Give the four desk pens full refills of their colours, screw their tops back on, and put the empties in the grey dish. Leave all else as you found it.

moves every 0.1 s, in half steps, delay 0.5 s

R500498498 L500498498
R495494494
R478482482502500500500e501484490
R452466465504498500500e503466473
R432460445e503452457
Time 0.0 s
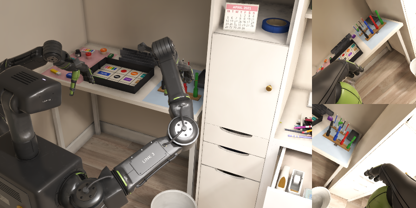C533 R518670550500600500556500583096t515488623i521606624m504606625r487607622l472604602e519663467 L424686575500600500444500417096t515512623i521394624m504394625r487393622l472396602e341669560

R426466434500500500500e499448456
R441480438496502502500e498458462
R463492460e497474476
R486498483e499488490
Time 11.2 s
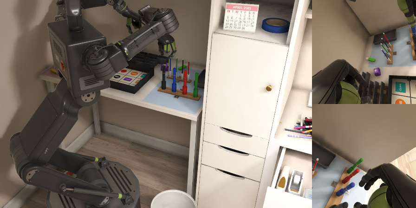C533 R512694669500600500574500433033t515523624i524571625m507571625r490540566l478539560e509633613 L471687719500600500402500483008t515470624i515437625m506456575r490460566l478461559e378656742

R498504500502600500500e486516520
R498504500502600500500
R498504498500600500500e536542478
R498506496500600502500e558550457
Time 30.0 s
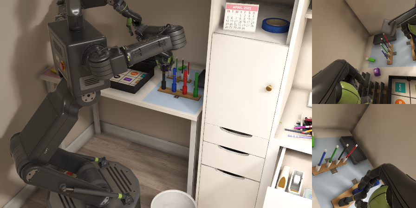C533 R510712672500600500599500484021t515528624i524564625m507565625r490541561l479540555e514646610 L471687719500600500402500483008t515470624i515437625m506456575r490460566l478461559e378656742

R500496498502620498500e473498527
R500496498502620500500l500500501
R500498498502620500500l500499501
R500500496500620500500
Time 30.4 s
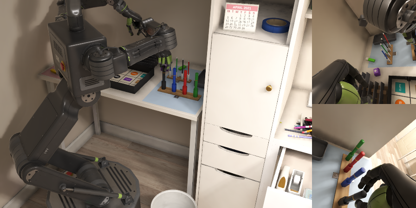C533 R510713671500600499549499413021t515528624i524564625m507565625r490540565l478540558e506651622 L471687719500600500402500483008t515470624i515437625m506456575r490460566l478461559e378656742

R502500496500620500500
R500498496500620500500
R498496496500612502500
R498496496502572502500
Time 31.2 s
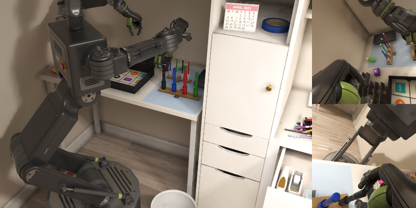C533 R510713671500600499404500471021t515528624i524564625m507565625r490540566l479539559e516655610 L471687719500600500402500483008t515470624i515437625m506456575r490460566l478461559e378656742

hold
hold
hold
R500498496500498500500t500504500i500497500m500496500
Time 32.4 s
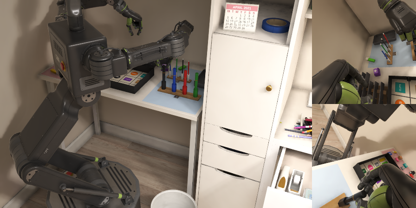C533 R510712671500600500401500488013t515532624i524561625m507560625r490540566l479539559e517655607 L471687719500600500402500483008t515470624i515437625m506456575r490460566l478461559e378656742

R498498498500378498500t500509497i499498499m500495498r500500497l501501497e443482565
R500498496500378498500t500509497i499497499m500495498r500500497l501501498
R499498494500378500500t500511497i499495499m500494498r500500497l500500498
R499498494498378500500t500512496i499494498m500493497r500500497l500500498e500486498
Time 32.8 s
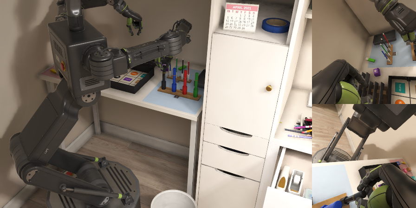C533 R510712671500600500413500451010t515534624i523559625m506559625r490540565l479539559e511655616 L471687719500600500402500483008t515470624i515437625m506456575r490460566l478461559e378656741

R499498494498378500500t501515495r500500497l500500498e516496484
R500498496500380500500l500501498e529502471
R500498496500380500500t501517494i499494498m499492496r500501497l500501498e536502460
R502498498502380500500t500517494l500501498e539494451
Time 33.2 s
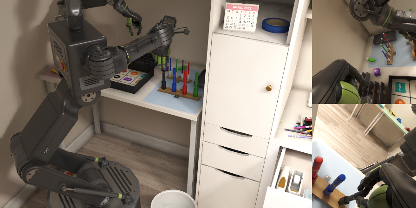C533 R510712671500600501484501401008t516535624i523558624m506557625r490540561l479540555e503650625 L471687719500600500402500483008t515470624i515437625m506456575r490460566l478461559e378656742

R502498498502382500500e534460444
R500498496500380500500m500493497r499501499l500501499
R500498496500380500500e541476419
R502500498500380502500
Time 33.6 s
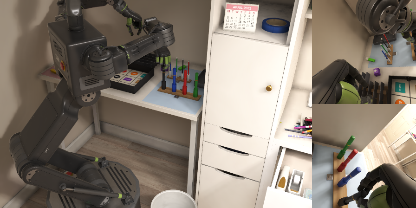C533 R510712671500600500568500426007t516535624i523557624m506557625r490541558l479541553e509650618 L471687719500600500402500483008t515470624i515437625m506456575r490460566l478461559e378656742

R502500498500380502500r500502499
R500498498500382502500
R500498498502390502500
R500498498504428502500
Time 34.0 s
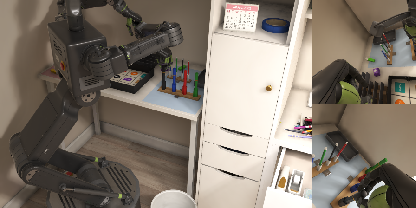C533 R510712671500600500600500506007t515535624i523557624m506557625r490542556l478542551e517643604 L471687719500600500402500483008t515470624i515437625m506456575r490460566l478461559e378656742

R500498498502472500500
Rt500513496i500495499m500493497
Rt499510497i500497499m500495498
hold
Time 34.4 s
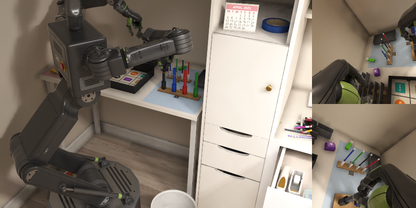C533 R509712671500600499560501580007t515535624i523557624m506557625r490543556l478542551e524643584 L471687719500600500402500483008t515470624i515437625m506456575r490460566l478461559e378656741

hold
R502498498502508502500t500506499i500498500m500497499
R502500498500522502500t501500500i500500501m500499500
R502500498498560500500t500498500i500502500m500502500
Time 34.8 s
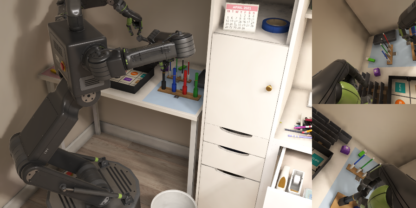C533 R509712671501600500549500587007t515535624i524557625m506557625r490543556l478542551e525643581 L471687719500600500402500483008t515470624i515437625m506456575r490460566l478461559e378656741

R500500498500600500500t500496500i500504500m500504500
R500500498500618498500t500495500i500506500m500507500r500499502l500499501e469496600
R500498498500622498500i500506500m500506500r500496504l500500503
R500496498500622498500r500499505l500499503
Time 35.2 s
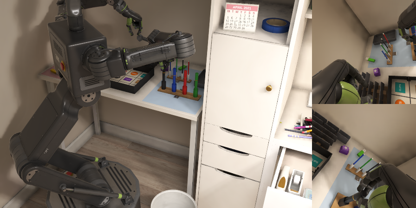C533 R510712671500600500556500583008t514534624i524557625m506558625r490543556l478542551e525643582 L471687719500600500402500483008t515470624i515437625m506456575r490460566l478461559e378656741

R498496496498622498500r500499503l501498506
R498496496498622498500r500501504e458544577
R498498496500620500500l500500503
R500500496500620500500r500500503l500500502e460516553
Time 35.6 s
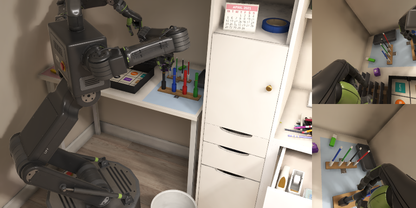C533 R510712671499600500598500518020t514529624i524563625m506564625r490542558l478541552e519643601 L471687719500600500402500483008t515470624i515437625m506456575r490460566l478461559e378656742

R500498496498620500500i500500501e455490551
R500496496500620498500r500500502e461488545
R500498498500620498500r500499501e471498527
R500498498502620500500r500499501
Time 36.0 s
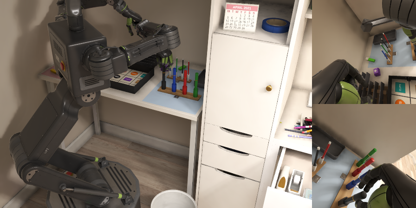C533 R510712671500600500575500434022t514528624i524565625m506565625r490541563l478540558e511652616 L471687719500600500402500483008t515470624i515437625m506456575r490460566l478461559e378656742

R500496498502620500500
R500500496500620500500e529532469
R500498496500620500500 Le498500498
R500498496500620500500
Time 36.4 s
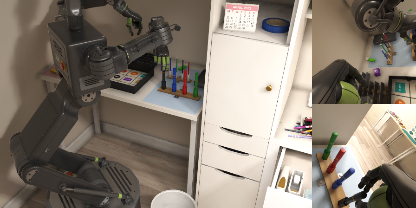C533 R510713671500600499495499400022t514528624i524565626m506565625r490541565l478539559e503650625 L471687719500600500402500483008t515470624i515437625m506456575r490460566l478461559e378656742

R500494496500614500500
R498498496500572502500
R498496496502526502500
hold
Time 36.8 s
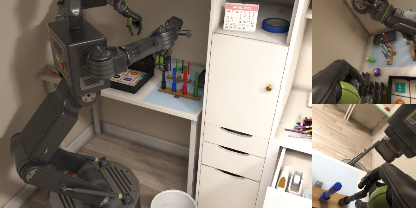C533 R510713671500600499419500441022t514528624i524565626m506565625r490540566l478539559e509655619 L471687719500600500401500483008t515470624i515437625m506456575r490460566l478461559e378656742

hold
R500498498t501505500i500494500m500495500
R500498498502496498500
R500498498500494500500i500493499m500495500
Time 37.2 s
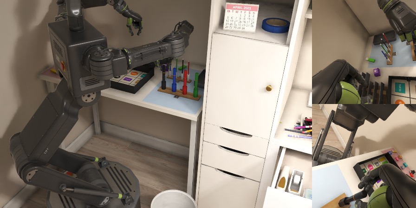C533 R510712671499600499400499492022t514528624i524565626m506565625r490540566l478539559e518655606 L471687719500600500402500483008t515470624i515437625m506456575r490460566l478461559e377655741

R500498496500494500500t500504500m500496500
R500498496500494500500t500500499i500498500m500499500
R500498498500484500500t500505498i499497499m500498499r500500499l501500499
R500498498500444500500t501507498i499495498m500498498r500500497l501500497
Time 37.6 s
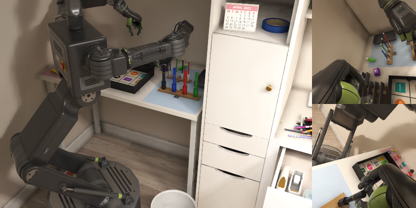C533 R510712671500600500400500491014t515532624i524561626m506562625r490540566l478539559e518655606 L471687719500600500402500483008t515470624i515437625m506456575r490460566l478461559e378655741

R498500498502402498500
R498498498502384498500t501507499m500497499r500500497l500500497
R498498496500380500500t501508498i499495499r500500497e445484564
R500498496500378500500t501510497i499493498m500496499l500501498
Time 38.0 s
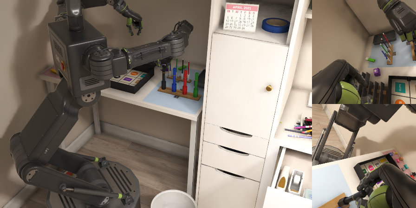C533 R510712671499600500401499483010t515533624i524558626m506559625r490540565l479539559e516655608 L471687719500600500402500483008t515470624i515437625m506456575r490460566l478461559e378655741

R499498494500378500500t501512496m500495498r500500497l501501498
R499500494498380498500t501514495i498492497l500501498e498482500
R499500494498380498500t502516494i498492497m500494497r500501497l500501498e516492480
R502498496500380500500l500501498e530500466
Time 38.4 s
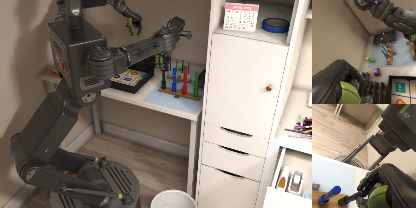C533 R510712671500600500442500418007t515535624i524557625m506558624r490540561l479540555e506654623 L471687719500600500402500483008t515470624i515437625m506456575r490460566l478461559e378655741

R502498496500378502500e539506455
R502498496500380500500r499501499
R502498496502380500500l500500499e536462442
R502498496502380500500
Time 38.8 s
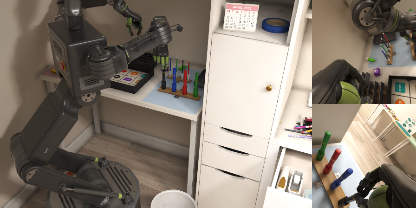C533 R510712671500600499528499404006t515535624i524556625m506557624r490540558l479541553e505649623 L471687719500600500402500483008t515470624i515437625m506456575r490460566l478461559e378655741

R502498498500380502500r500502499e541474419
R502496498500380502500
R500496498500380502500
R498494496502382502500
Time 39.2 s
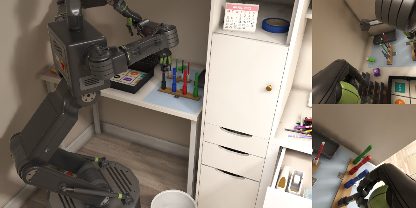C533 R510712671500600500593500462006t515535624i524556625m506557624r490541557l478542551e513646612 L471687719500600500402500483008t515470624i515437625m506456575r490460566l478461559e378655741

R498490496502384502500
R498470498502402502500
R498452498502424502500
R500460500502456502500
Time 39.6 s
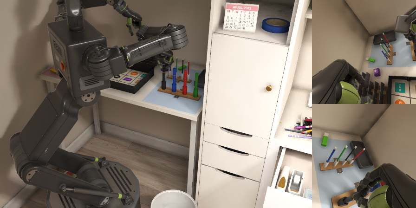C533 R510712671500600499588500548006t515536623i524556625m506557624r490543556l478542551e521642593 L471687719500600500402500483008t515470624i515437625m506456575r490460566l478461559e378655741

R500482500
R500494498502498502500t502509497i498494498m500497499
hold
R500496496
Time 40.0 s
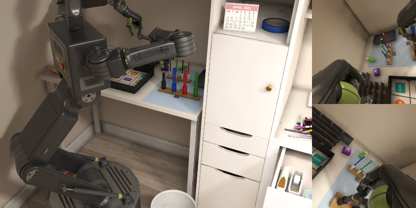C533 R509707671501600499534501594006t515536623i524556625m506557624r490543556l478542551e525640577 L471687719500600500402500483008t515470624i515437625m506456575r490460566l478461559e377655741

R499478494 L507500487496502498500
R499460488 L517506476490502499500
R495462454 L534512458482502498500
R495476416 L548520442473502497500
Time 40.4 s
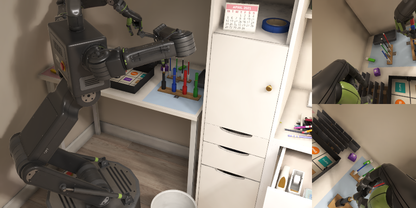C533 R510705671500600500527500596007t515535623i524557625m506557625r490543556l478542551e525639576 L471687719500600500402500483008t515470624i515437625m506456575r490460566l478461559e377655741

R494490392t501510497m499496498e493494398 L557524429467504496500
R494496388t501512496i498492497m499495497 L560524427465504494500
R490498392t502514495m500494497 L560524427467504494500
R491498400t502515495i498491496 L561526429467504494500
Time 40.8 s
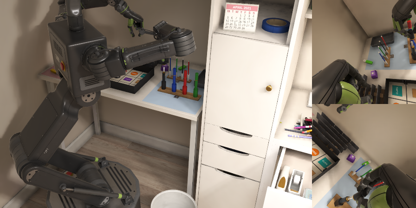C533 R509699667500600500527500596007t515535623i524557625m506557625r490543556l478542551e524637571 L475689714501600492401500484008t515470624i515437625m506456575r490460566l478461559e381656742

R493500420 L561526429465504496500
R496500446 L561528429465504496500e560528493
R497500472t502512496i499493497m499495498 L561530429467504496500
Rt502509497i499494498m499497498 L557532431469502495500
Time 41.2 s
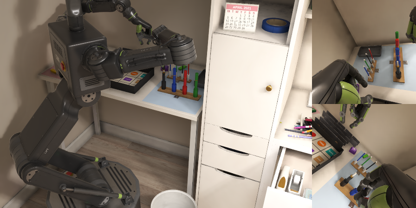C533 R508697645500600501527499596006t515535623i523557625m506557624r490543556l478542551e522637548 L488694698504595468401499487008t515470624i515437625m506456575r490460566l478461559e394660743

L544536447473502497500
Rm500497499 L530538462479502496500
L516540480488500497500
L505540491
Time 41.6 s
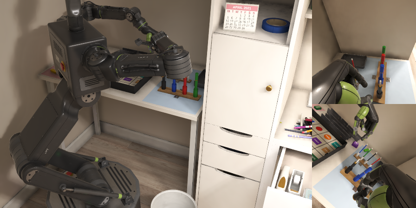C533 R507698632500600501527499596006t515536623i523557625m506557624r490543556l478542551e517640535 L501701682505584446400499490008t515470624i515437625m506456575r490460566l478461559e407667741

L500536498
L498532500
L498522500
hold
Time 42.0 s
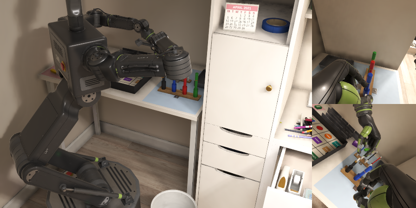C533 R507698632500600500527500596007t515536623i524557625m506558624r490543556l478542551e517640535 L509709673505574433400500492008t515470624i515437625m506456575r490460566l478461559e415675738

hold
hold
hold
hold
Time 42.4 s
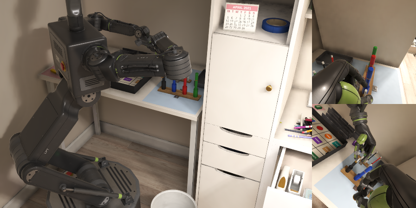C533 R507698632500600500527500596007t515536623i524557625m506557624r490543556l478542551e517640535 L509716673505574433400500492008t515470624i515437625m506456575r490460566l478461559e415679737

R498498500 L496498502
Rt500509498
hold
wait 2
L498500500t500495500i500504500
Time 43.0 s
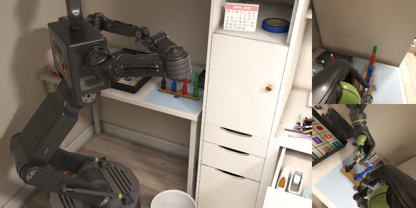C533 R507698632500600500527500596007t515536623i524557625m506557624r490543556l478542551e517640535 L509716673506574433400500492008t515470624i515437625m506456575r490460566l478461559e414679738

L498502500
Lt500495500i500504500
Lt500495500i501504500
Lt500496500i501504500
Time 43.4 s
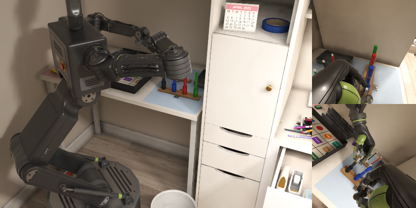C533 R507698632500600500527500596007t514535624i524557625m506558625r490543556l478542551e518640535 L509716673506574433400500492008t515470624i515437625m506456575r490460566l478461559e414679738

L500494500t500495500i501504500
Rt502509497m500496498 L498474500t500495500i500504500
L498450498t500496499i500503499m500500499
L498420498t501494497i501506497m500500497r500500497l501499498e505462508
